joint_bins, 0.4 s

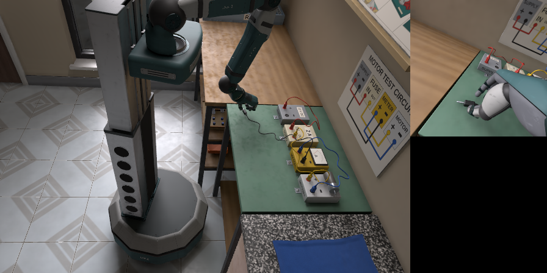R joints -32 79 122 -62 30, 369 232 837, -5 32 -94, 99 15 0, 14, tips 15 26 125, 15 68 126, 7 43 74. Torso joints 860. Base. Camera 303 -863 1762, -7 68 -73, 98 19 8

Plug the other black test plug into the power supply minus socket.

125 137 116 132 124 37 128 128 128 128 128 128 128 128 128 128 128 128 128
